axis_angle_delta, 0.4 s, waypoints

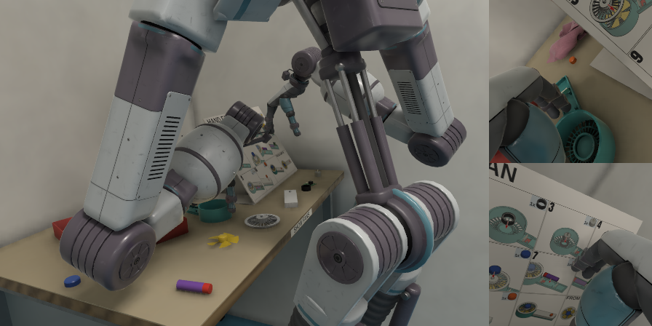R 496 -339 188, 0 0 -100, 100 0 0, 119, tips 21 -14 152, 30 130 154, 6 130 155. L 396 26 44, -3 17 -99, -98 -20 -1, 110, tips 21 7 153, 30 -123 155, 6 -123 154. Base. Camera -443 531 358, 79 -58 -21, -61 -79 -8

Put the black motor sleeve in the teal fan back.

right position: 0.0 0.0 0.0
left position: 1.4 3.2 4.0; rotation: -0.43 0.16 -0.89 1.7; gripper: 11.0; thumb: 0.0 -0.1 0.0; index: 0.0 0.0 0.0; middle: 0.0 0.0 0.0
base: 0.0 0.0 0.0
